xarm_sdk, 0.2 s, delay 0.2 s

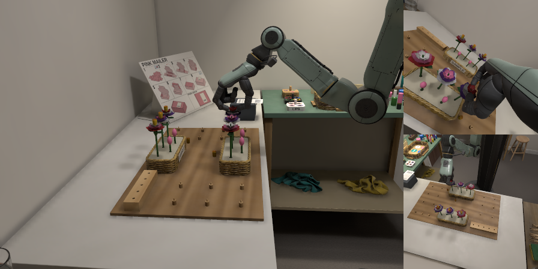R 528 189 934, 2 2 -100, 77 64 3, 12, tips 22 33 128, 23 77 130, 8 52 85, -14 49 76. Base. Camera -197 1060 1261, 67 -66 -34, -72 -70 -4
arm.set_servo_cartesian([527.5, 189.0, 933.9, 178.1, -0.1, 129.9])
arm.set_gripper_position(87)
arm.move_thumb(22.3, 33.5, 128.0)
arm.move_index(23.4, 76.6, 130.4)
arm.move_middle(8.4, 52.3, 84.9)
arm.move_ring(-13.6, 48.7, 75.6)
base.move(0.0, 0.0, 0.0)

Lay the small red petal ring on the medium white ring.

arm.set_servo_cartesian([527.6, 189.0, 934.0, 178.1, -0.1, 129.9])
arm.set_gripper_position(111)
arm.move_thumb(22.3, 31.1, 128.0)
arm.move_index(23.4, 79.2, 130.6)
arm.move_middle(8.3, 52.3, 84.8)
arm.move_ring(-13.6, 48.7, 75.9)
base.move(0.3, 0.0, 0.0)
